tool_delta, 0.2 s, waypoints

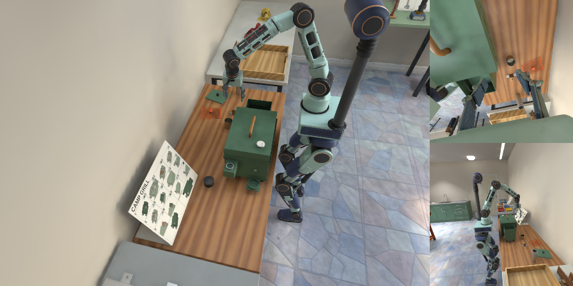R 62 980 1241, 6 97 22, -97 1 24, 78. Base. Camera 1304, -3 74 68, 100 5 0

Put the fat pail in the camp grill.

R469530544500495500500 B500500500
